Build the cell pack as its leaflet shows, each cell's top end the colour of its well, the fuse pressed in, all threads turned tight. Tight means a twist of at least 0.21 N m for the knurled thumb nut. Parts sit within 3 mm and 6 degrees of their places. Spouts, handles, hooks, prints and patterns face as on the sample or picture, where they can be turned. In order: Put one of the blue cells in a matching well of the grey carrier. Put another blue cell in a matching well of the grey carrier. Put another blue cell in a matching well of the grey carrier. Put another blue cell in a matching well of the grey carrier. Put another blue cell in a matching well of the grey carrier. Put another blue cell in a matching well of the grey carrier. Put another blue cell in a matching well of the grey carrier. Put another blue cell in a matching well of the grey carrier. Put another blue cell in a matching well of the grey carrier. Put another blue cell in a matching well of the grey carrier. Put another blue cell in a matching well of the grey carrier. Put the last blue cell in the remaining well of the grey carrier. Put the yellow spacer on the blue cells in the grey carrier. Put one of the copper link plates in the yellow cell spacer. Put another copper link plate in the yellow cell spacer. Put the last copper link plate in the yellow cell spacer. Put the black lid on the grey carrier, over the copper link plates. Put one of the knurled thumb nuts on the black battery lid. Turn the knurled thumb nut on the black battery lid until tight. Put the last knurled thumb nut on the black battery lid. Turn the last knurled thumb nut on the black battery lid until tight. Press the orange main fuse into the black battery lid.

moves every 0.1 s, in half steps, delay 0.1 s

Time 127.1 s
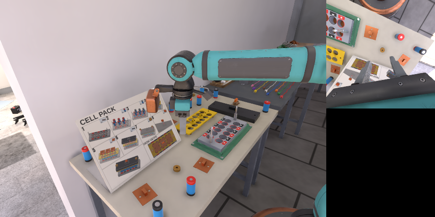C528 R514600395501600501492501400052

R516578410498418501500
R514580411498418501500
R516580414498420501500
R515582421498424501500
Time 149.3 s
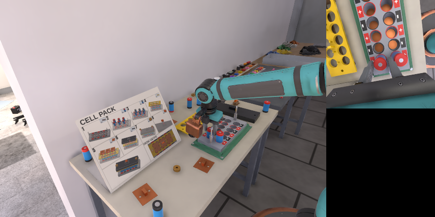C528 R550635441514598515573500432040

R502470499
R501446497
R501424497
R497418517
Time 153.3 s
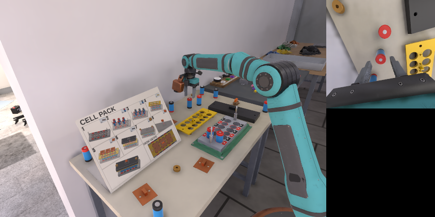C528 R537633537500600500573500432052

R501538497
R501526497
R501514497
hold
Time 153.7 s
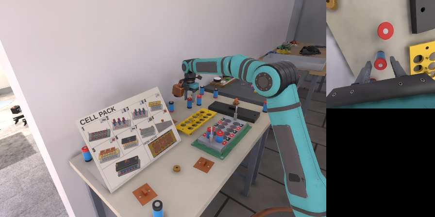C528 R537638537500600500573500432052

hold
R499496498500500500460
R499496498500500500460
R501496497500500500460
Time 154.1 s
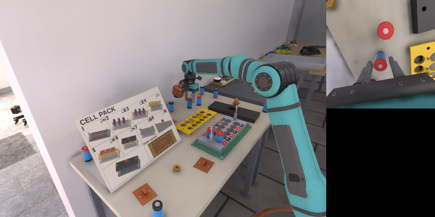C528 R537639537500600500573500432032

R501496497500500500490
R501496497500500500490
R501496497500500500490
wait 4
R502472495
R505446491
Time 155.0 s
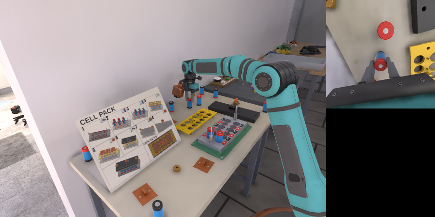C528 R537639537500600500573500432031

R515412472
R529396450
R546400422
R558418400
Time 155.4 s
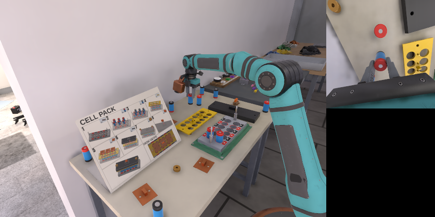C528 R540626532500600500573500432031

R564444386
R568462380
R571476376
R572486375
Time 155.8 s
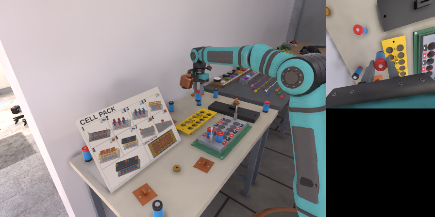C528 R550616513500600500573500432031

R574492374
R574498374
R574500374
R572504375
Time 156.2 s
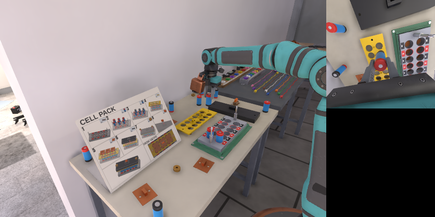C528 R561616495500600500573500432031

R570512379
R565522388
R547532419
R528536453
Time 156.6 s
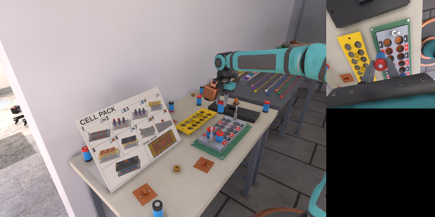C528 R573618474500600500573500432031

R511528481
hold
hold
hold
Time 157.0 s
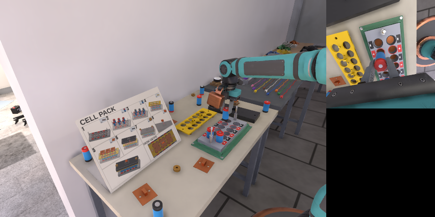C528 R576624469500600500573499432031

R499512498
R500528500
R500538500
R502536499
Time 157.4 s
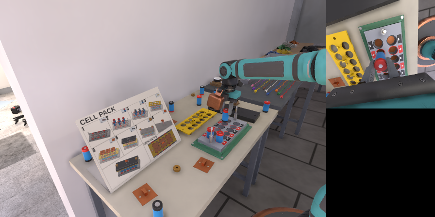C528 R576627469500600500573499432031

R501530497
R501528497
R501526497
R501524497
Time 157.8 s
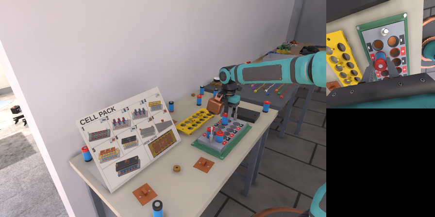C528 R576632469500600500573500432031

R501514497
hold
hold
hold
R501496497501500502510
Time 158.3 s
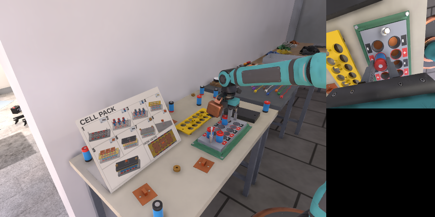C528 R576635469500600500573500432031

R501498497501500502509
hold
hold
R499486498
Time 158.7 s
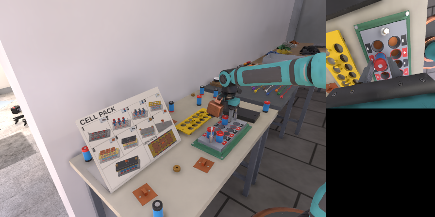C528 R576635469500600500573500432040

R499468498
R499442503
R499422507
R493420530500500500512
